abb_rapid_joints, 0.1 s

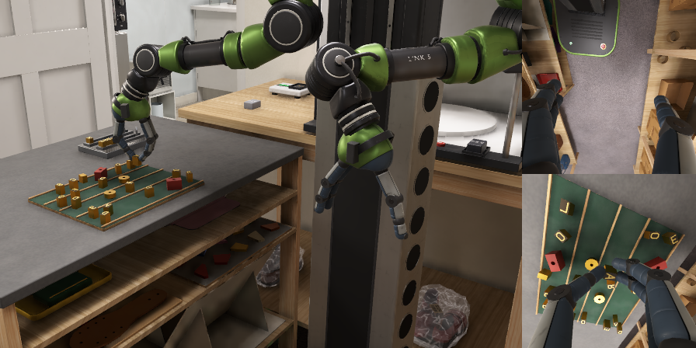R joints 69 -24 104 11 -45 162, 188 -470 81, -3 4 -100, -56 83 5, 10, tips 0 -13 145, 12 12 145, -12 16 147. L joints -35 -32 118 -34 -109 -60, 223 190 138, 0 0 -100, 0 100 0, 126, tips 0 75 145, 12 -74 147, -12 -74 147. Torso joints 838. Base. Camera 955 643 533, -69 -63 -36, -68 74 0
T_ROB_R: MoveAbsJ [69.2,-23.9,104.4,10.7,-44.6,161.7], vmax, fine, tool0;
T_ROB_R: g_MoveTo 10.3;
T_ROB_R: Set_thumb [0.0,-13.4,145.2];
T_ROB_R: Set_index [11.5,12.4,145.3];
T_ROB_R: Set_middle [-11.5,15.7,146.6];
T_ROB_L: MoveAbsJ [-35.4,-31.6,118.1,-33.7,-108.7,-59.5], vmax, fine, tool0;
T_ROB_L: g_MoveTo 126.1;
T_ROB_L: Set_thumb [0.0,75.2,145.4];
T_ROB_L: Set_index [11.5,-74.1,146.5];
T_ROB_L: Set_middle [-11.5,-74.1,146.5];
Set_torso [837.5];
Set_base [0.0,0.0,0.0];

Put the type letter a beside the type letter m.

T_ROB_R: MoveAbsJ [76.5,-18.0,101.3,15.7,-46.3,152.9], vmax, fine, tool0;
T_ROB_R: g_MoveTo 0.0;
T_ROB_R: Set_thumb [0.0,-9.9,143.8];
T_ROB_R: Set_index [11.5,12.1,145.1];
T_ROB_R: Set_middle [-11.5,10.4,144.9];
T_ROB_L: MoveAbsJ [-35.4,-31.6,118.1,-33.6,-108.8,-59.5], vmax, fine, tool0;
Set_base [0.0,0.1,0.0];
